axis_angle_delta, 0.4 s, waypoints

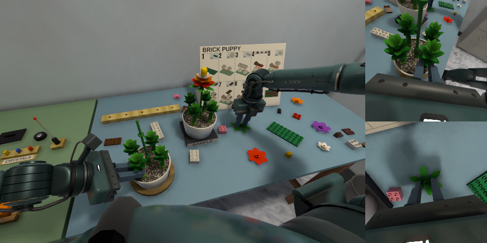R 463 -421 22, 0 0 -100, -17 -98 0, 24. L 333 22 110, 18 -78 -60, -97 -23 1, 12. Base. Head -19 45. Camera 106 -27 497, 67 -23 -71, -33 -94 0

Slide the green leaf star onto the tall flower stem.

right position: -0.1 0.0 -0.7; rotation: 0.61 -0.74 -0.27 0.1; gripper: 0.2
left position: 0.0 0.1 -1.5; rotation: 0.64 -0.39 0.67 0.6; gripper: 0.0
base: 0.0 0.0 0.0
